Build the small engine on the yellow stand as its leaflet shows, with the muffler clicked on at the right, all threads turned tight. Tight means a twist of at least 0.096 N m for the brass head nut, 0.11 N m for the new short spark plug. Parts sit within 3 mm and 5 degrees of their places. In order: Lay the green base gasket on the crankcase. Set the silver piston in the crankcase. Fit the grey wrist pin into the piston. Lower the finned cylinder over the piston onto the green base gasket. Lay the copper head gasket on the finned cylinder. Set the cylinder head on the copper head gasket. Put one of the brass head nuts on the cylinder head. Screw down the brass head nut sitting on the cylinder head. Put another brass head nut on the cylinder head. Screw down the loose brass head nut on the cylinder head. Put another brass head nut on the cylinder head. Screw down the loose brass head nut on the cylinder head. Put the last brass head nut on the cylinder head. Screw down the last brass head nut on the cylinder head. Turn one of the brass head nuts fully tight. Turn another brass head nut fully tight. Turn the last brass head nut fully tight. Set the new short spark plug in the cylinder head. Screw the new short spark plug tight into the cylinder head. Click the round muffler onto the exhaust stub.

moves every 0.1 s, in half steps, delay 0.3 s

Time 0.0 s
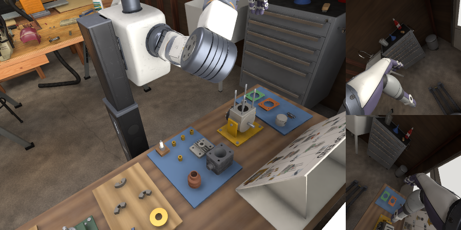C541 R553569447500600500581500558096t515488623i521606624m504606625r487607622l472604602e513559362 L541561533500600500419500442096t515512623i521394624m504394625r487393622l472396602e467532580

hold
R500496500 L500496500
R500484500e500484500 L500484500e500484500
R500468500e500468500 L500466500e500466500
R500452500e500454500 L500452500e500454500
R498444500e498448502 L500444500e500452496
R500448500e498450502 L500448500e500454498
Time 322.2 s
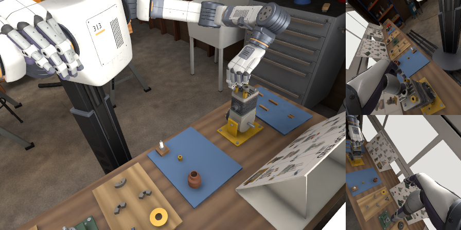C541 R440543341500600500591500458096t515488623i521606624m504606625r487607622l472604602e346533334 L543611406500600501572499569005t516467624i516440625m507455563r490458556l478458551e532580490

L498498502498392500500t499502500i499499501m500500503r500500503l500500502
L498500500500396500500m500500505r500501504l501502505e493506544
L500502498500396500500i500499500m500501504r500503504l500501503e490536510
L500502500500392500500t499501500m499501507r500501505l500502505e490544486
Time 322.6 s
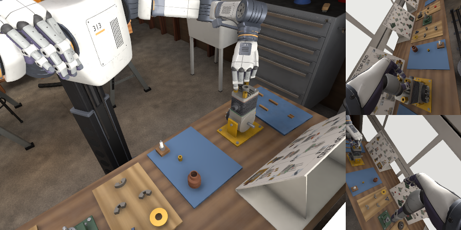C541 R440543342500600500591500458096t515488623i521606624m504606625r487607622l472604602e346533334 L542610406500600501504499600007t517468624i515437625m507455564r490458558l478458552e531580507

L500504500500388500500t499501500r500500504l500501504
L500506500500384498500m500499504r500499503l501501503
L500506500500406498500m500500502r500500502e507492444
L500502498502450498500m500500502r500500502l501500501
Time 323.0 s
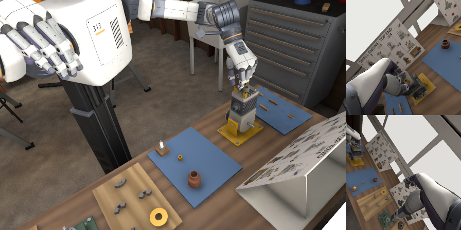C541 R440543342500600500591500458096t515488623i521606624m504606625r487607622l472604602e346533334 L542611406499600500434499575008t515470624i515436625m506457572r490460564l478461558e529586506

L502500500502484500500l500500501
hold
hold
hold
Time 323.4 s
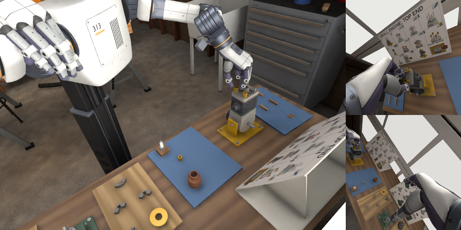C541 R440543341500600500591500458096t515488623i521606624m504606625r487607622l472604602e346533334 L542611406500600500413500550008t515470624i515436625m506457574r490460566l479461559e530585499

L500504500502502500500t500495500i500504500
L500506498
L500506498500502500500i500504500
L500502500500504500500t499500500i500500501
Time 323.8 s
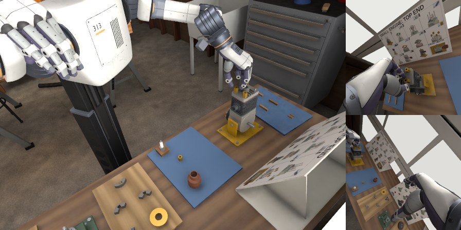C541 R440543342500600500591500458096t515488623i521606624m504606625r487607622l472604602e346533334 L542611406500600500413500550007t515469624i515437625m506456574r490460566l479461560e530585499

L500500500500506500500t501495498i501505498r500500499
L500500500500514500500t501490496i502510496m500500497r500500497l500500497
L500502500500550502500t501486496i502514495l501500497
L500500500500590502500t501487496m500500497r500500497
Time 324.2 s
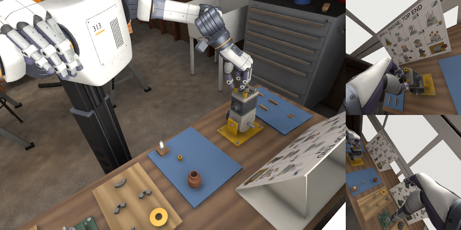C541 R440543342500600500591500458096t515488623i521606624m504606625r487607622l472604602e346533334 L542612406500600501415500553003t515466624i516440625m506456574r490460565l479461559e530585499

L500498500500606500500i502512496m500500497r500500497l501499498e499484550
L502500500498606500500m500500497l501500498
L502500500498606502500m500500497r500500497l500500498e502486508
L500500500498604502500m500500497l500500498
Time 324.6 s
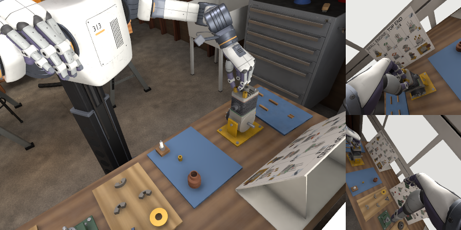C541 R440543342500600500591500458096t515488623i521606624m504606625r487607622l472604602e346533334 L542612406500600502460499592002t515465624i516441625m506456570r490460561l479460556e530584507

L500500498498608502500m500500497r500499497l500500498
L500500498500612502500
L500500498500614500500m500500497r500499498l500499498
L500500498500616500500e507474402
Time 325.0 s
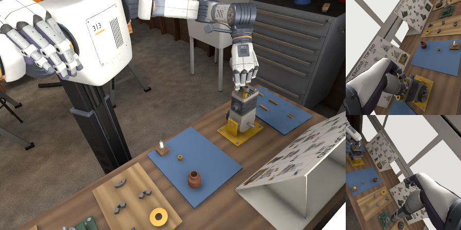C541 R440543342500600500591500458096t515488623i521606624m504606625r487607622l472604602e346533334 L542612406500600501533499594002t516465624i516441625m507456566r490459558l479460553e531582505

L500498498500590502500
L500498498500546502500m500499499r499499499l500499499
hold
hold
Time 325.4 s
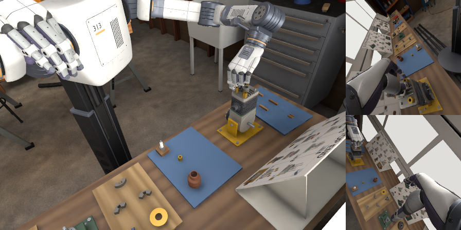C541 R440543341500600500591500458096t515488623i521606624m504606625r487607622l472604602e346533334 L543612406499600500586501552002t516465624i516441625m507456564r490459557l479459552e532579487

Lt500488496i502511496r500499499
L498498498502496498500t500494498i501505498r500499500
L498496498502486498500t501500500i500499500r500501500
L498494498500448498500t500502500i499498500r500501500
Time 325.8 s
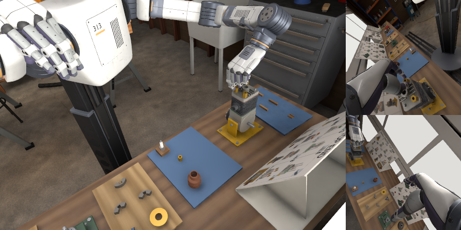C541 R440543342500600500591500458096t515488623i521606624m504606625r487607622l472604602e346533334 L542612406499600500586501550002t516465624i516441625m507455563r490458556l478458551e532579486

L500492500500410498500t500502500i499497500e502506584
L500492504500390500500i500498500e497504598
L500492504500388500500i500499500e496492588
L500498502498392500500t500501500i500499500m500500502r500500503l500501501e494490568
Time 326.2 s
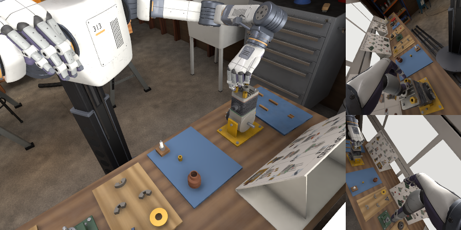C541 R440543341500600500591500458096t515488623i521606624m504606625r487607622l472604602e346533334 L543611405500600501565499576006t516469624i516439625m507455563r490459556l478458551e532580494

L498500500498396498500t499501500m500501506r500501503l501502506e493502544
L498502498500398500500i500499500m500501504r500501507l500501504e490536512
L500502498500392500500t499501500m500501507l500501503e492542486
L500504500500388500500r500500504l500500502
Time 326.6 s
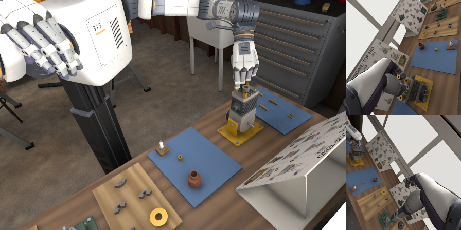C541 R440543342500600500591500458096t515488623i521606624m504606625r487607622l472604602e346533334 L542610406500600501485499599008t516469624i516437625m507456567r490459559l479460554e531579509

L500504500500384498500i499499500m499500505r500500502
L500506500500408498500r500500502l501500502e507494446
L500502498500450498500m500500502r500500502
L502500500502484500500m500500501l500500502
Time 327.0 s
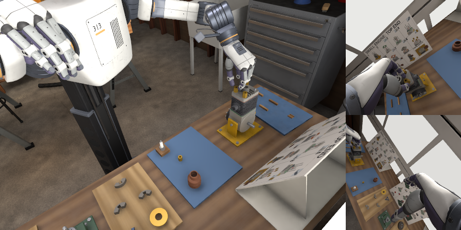C541 R440543342500600500591500458096t515488623i521606624m504606625r487607622l472604602e346533334 L542611406499600500426499568008t515470624i516437625m507457572r490460564l478460557e530585503

hold
hold
hold
L500504500t499496500i500503500
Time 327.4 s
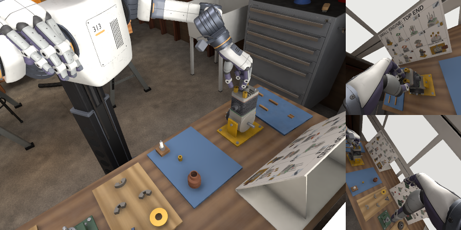C541 R440543342500600500591500458096t515488623i521606624m504606625r487607622l472604602e346533334 L542611406500600500413500550009t515470624i515436625m506457574r490460566l478460559e531584499

L500506500500502500500
L500506500500504500500t500496500i501504500
L502502500500504500500t500496500i500504500
L502500500500506500500t500501500
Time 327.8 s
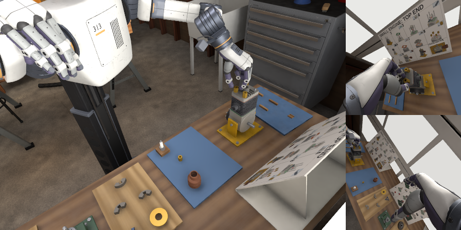C541 R440543341500600500591500458096t515488623i521606624m504606625r487607622l472604602e346533334 L542612406500600500413500550005t515467624i515438625m506457574r490460566l478460559e531584499

L500500500500514500500t500496499i500503499
L500502500502550500500t501490497i501508497m500500497r500500497l501500498
L500502500502588502500t501485495i502512496
L500500502500604502500m500500497r500500497l501499497e497486550
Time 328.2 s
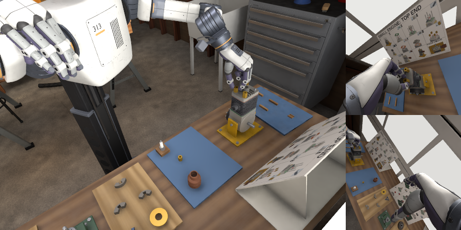C541 R440543341500600500591500458096t515488623i521606624m504606625r487607622l472604602e346533334 L542612406500600501419500558003t515466624i516440625m506457574r490460566l478460559e531584500

L502500500498604502500i502512496m500500497r500500497e499480534
L502500498498602502500m500500497r500500497l500500498
L502500498498602502500m500500497r500500497l500500498
L500500498498602502500m500500497r500500497l500500498
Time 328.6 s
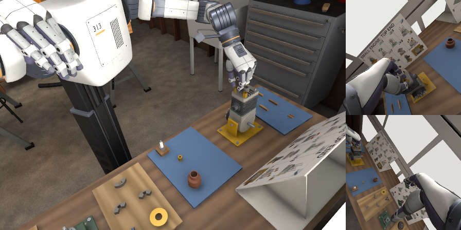C541 R440543342500600500591500458096t515488623i521606624m504606625r487607622l472604602e346533334 L542612406500600502477498597001t515465624i516440625m506456570r490460562l479460556e530581509

L500500498498608502500
L500500498500614502500m500500497r500499497l500499498
L500500498500616502500e507480400
L500498498500596502500m500500497l500499498
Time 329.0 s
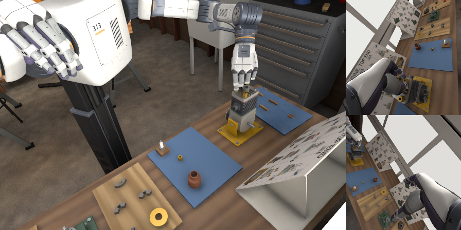C541 R440543342500600500591500458096t515488623i521606624m504606625r487607622l472604602e346533334 L542612406500600501548499588001t515465624i516441625m506456567r490460559l479460553e531581502

L498498498500554502500
Lm500499498r499499499
hold
hold
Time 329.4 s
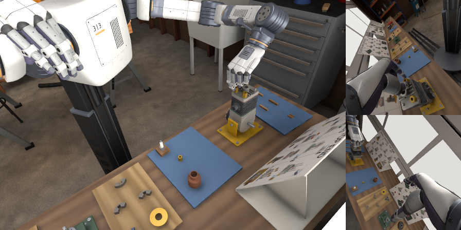C541 R440543341500600500591500458096t515488623i521606624m504606625r487607622l472604602e346533334 L543612406500600500586500551002t516465624i516441625m506456563r490459557l478458551e532579487

L498498498502498500500t500492498i501507498
L498496496500486500500t500499500i500501500e504492514
L498492498500448498500t501502500i500498500
L500490500500410498500t500502499i500497500
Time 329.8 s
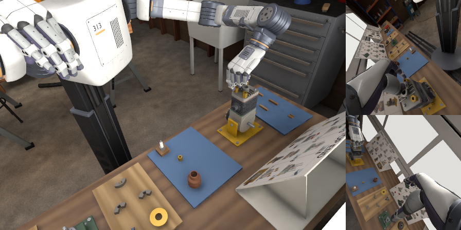C541 R440543342500600500591500458096t515488623i521606624m504606625r487607622l472604602e346533334 L542612406499600501586500552003t516466624i516441625m506455563r490458556l478458551e532578486

L500492502500390500500
L500496504500390500500
L500498502500392500500t499501500i499499500m500502504r500500502l500500502
L500500500500396500500i499499500m500503505r501501506l501502505e493500546
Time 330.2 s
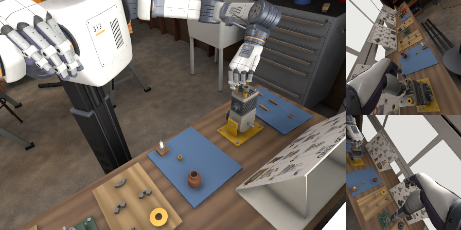C541 R440543341500600500591500458096t515488623i521606624m504606625r487607622l472604602e346533334 L543611406500600501549499587006t516468624i516438625m506455562r490458556l478458551e532579500

L498500498500396500500t499502501m500500506l500501503e490534514
L498502500500394500500i500499500m500500504l501502505e490548486
L500504500500386498500r500500502
L502506500500384498500m500500502r499500502
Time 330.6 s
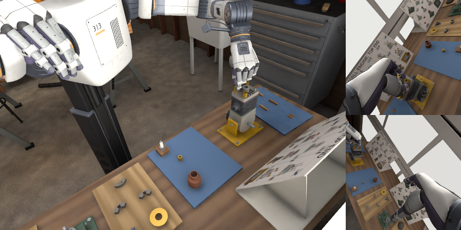C541 R440543342500600500591500458096t515488623i521606624m504606625r487607622l472604602e346533334 L542611406500600501477499597007t515469624i515437625m507457567r490459561l478460555e530580509

L500506498500406498500m500500502l500500502
L500504498500450498500m500500502r500500502
Lm500500502r500500502
Lm500500502
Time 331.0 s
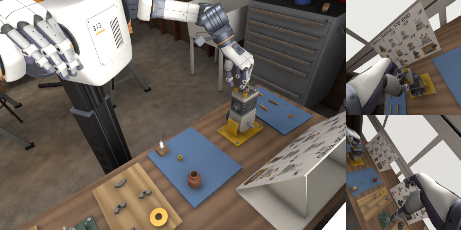C541 R440543342500600500591500458096t515488623i521606624m504606625r487607622l472604602e346533334 L542611406500600500417500556009t515471625i515436625m507457570r490459564l479461559e530586500

Lm500500502
hold
Lt500494500i500504501m499499502
L500502498
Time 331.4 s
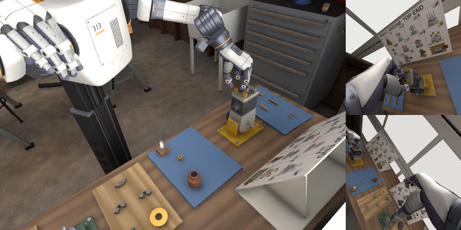C541 R440543342500600500591500458096t515488623i521606624m504606625r487607622l472604602e346533334 L542612406500600500413500550009t515471625i515436625m507457573r490459565l479461560e530586499

L500504500502502502500t500494500i500505500m500499501
Lt500499500i501508500
L502502500500502500500t500496499i501506499
L500502500500506500500t501491497i502511496m500500498r500500499l500500498
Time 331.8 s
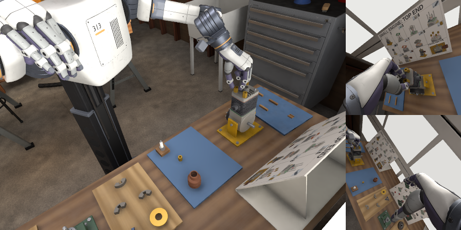C541 R440543341500600500591500458096t515488623i521606624m504606625r487607622l472604602e346533334 L542612406500600501414500550003t515466625i515439626m506456575r490459565l479461560e530586498

L500502500500516500500t501485495i503515494m500500497r500500497l501500497
L500502500500552502500t501484495i503515494m500500497
L500502500500588502500t501485495m500500497r500500497l501499497
L500500500498606502500t502485495m500500497r500500497
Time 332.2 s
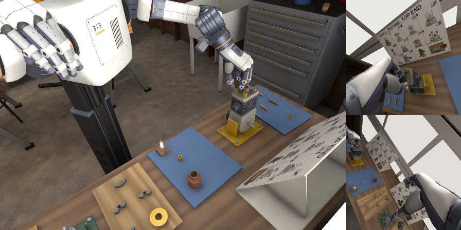C541 R440543341500600500591500458096t515488623i521606624m504606625r487607622l472604602e346533334 L542612406500600501417499555002t515465625i516441626m506456573r490459564l479461558e530586499

L500500500498608502500t503485495m500500497l500500498e501480532
L500500500498604500500m500500497r500500497l500500498
L500500500498606500500
L500500498498608502500m500500497r500499497l500499498
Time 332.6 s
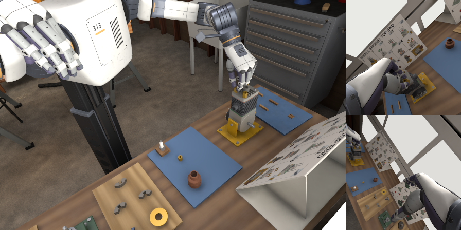C541 R440543342500600500591500458096t515488623i521606624m504606625r487607622l472604602e346533334 L542612406499600502469498595001t514465624i517441626m506456569r490460561l479460555e530584508

L500500498500612502500
L500500498500614500500m500500497l500499498
L500500498498614500500e507474404
L498500498498588502500m500499498r500499499l500499499
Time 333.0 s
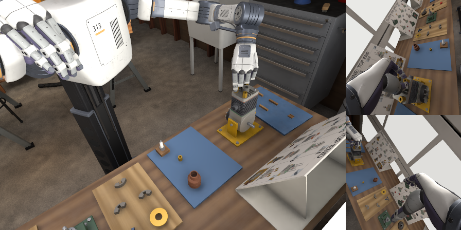C541 R440543342500600500591500458096t515488623i521606624m504606625r487607622l472604602e346533334 L542612406500600501552499586001t515465624i517441626m507456565r490459557l478459552e531583500

L498500498500544500500
L498500500
hold
Lt501486495i501513495r499499499
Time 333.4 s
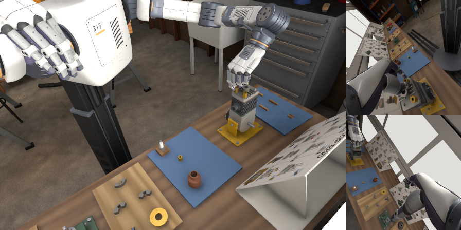C541 R440543341500600500591500458096t515488623i521606624m504606625r487607622l472604602e346533334 L542612406499600500586500550002t516465625i517442626m507455563r490458556l478458551e532579486

L500498498502498500500t501493498i500507498r500499500
L498498498500494500500t501500500i501500500r500501500
L500496498500466500500t501502500i501497500r500501500
L500492500500424498500t500504500i500495500e502506574
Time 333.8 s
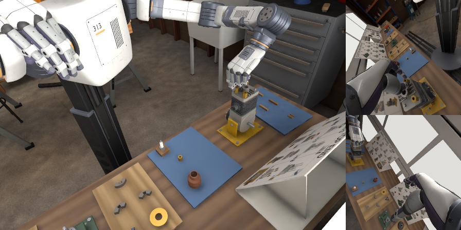C541 R440543342500600500591500458096t515488623i521606624m504606625r487607622l472604602e346533334 L542612406499600501586500551003t516466625i516441626m507455563r490457556l478458551e532579486

L500492502502394498500e499504596
L500494504500386500500e496502594
L500496502498390500500i499499500m500501505r500502503l500502504
L500498500498394500500m500500506r500501506l500501503
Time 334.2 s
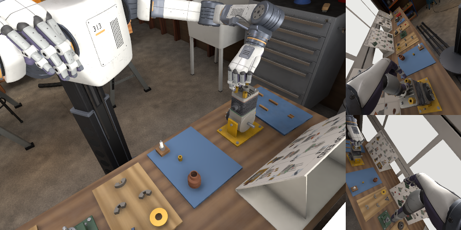C541 R440543341500600500591500458096t515488623i521606624m504606625r487607622l472604602e346533334 L542611406500600502547498588009t516470625i517437626m507455563r490458556l478458551e532580497

L498500500500398500500t499500500m500501504l501502505e491520524
L498502500500394500500m500500502r500500503l501500503e490542496
L500504500500390498500m500500502r500500502l500500503
L500504500500386498500i499500500r500500502l500500502
